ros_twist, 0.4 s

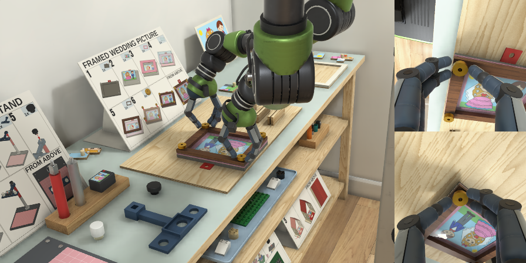R 514 -247 54, -1 -1 -100, -69 -73 1, 24, tips 0 -21 144, 12 18 146, -12 22 147. L 329 -109 53, -1 -1 -100, 99 11 -1, 25, tips 0 21 145, 12 -21 146, -12 -20 146. Base. Camera -178 919 684, 47 -76 -44, -87 -49 -8

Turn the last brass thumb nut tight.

right_twist: {linear: {x: 0.001, y: 0.000, z: -0.004}, angular: {x: 0.03, y: 0.01, z: 0.93}}
right_gripper: {position: 0.028}
right_thumb: {thumb_x: 0.000, thumb_y: -0.005, thumb_z: 0.003}
right_index: {index_x: 0.000, index_y: 0.012, index_z: 0.003}
right_middle: {middle_x: 0.000, middle_y: 0.000, middle_z: 0.000}
left_twist: {linear: {x: 0.001, y: 0.000, z: -0.002}, angular: {x: 0.01, y: -0.02, z: 0.93}}
left_gripper: {position: 0.027}
left_thumb: {thumb_x: 0.000, thumb_y: 0.005, thumb_z: 0.000}
left_index: {index_x: 0.000, index_y: -0.002, index_z: 0.000}
left_middle: {middle_x: 0.000, middle_y: -0.003, middle_z: 0.000}
cmd_vel: {linear: {x: 0.000, y: 0.000}, angular: {z: 0.000}}
